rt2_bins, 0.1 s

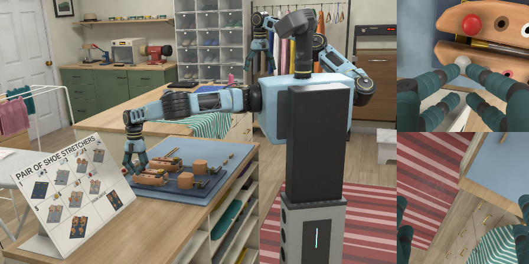R 462 55 1296, 1 1 -100, 0 100 1, 112, tips 19 -66 131, 19 66 131, -19 66 131, -19 -66 131. L 119 650 962, -12 4 -99, -30 -95 0, 5, tips 19 10 130, 19 -11 130, -19 -11 131, -19 11 131. Base. Camera -1408 498 1605, 95 -7 -31, -9 -99 -5

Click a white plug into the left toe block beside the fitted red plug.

0 128 129 128 128 128 128 0 128 128 128 128 128 128 128 128 128 128 128 128 128 128 131 128 128 128 213 128 128 128 128 127 128 128 128 128 128 128 128 128 128 128
